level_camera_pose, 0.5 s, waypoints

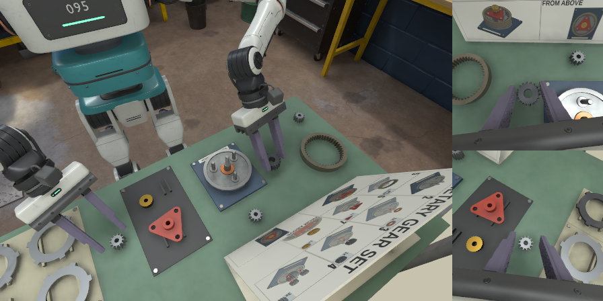R -268 537 167, 43 85 -30, -56 0 -83, 48. L 114 536 364, 31 88 -36, -76 0 -65, 48. Camera 591, -2 81 59, 100 2 0
R433634292543585470444500417048 L528634341531588464424500435048

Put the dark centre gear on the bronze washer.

L501615338526587459415500447038
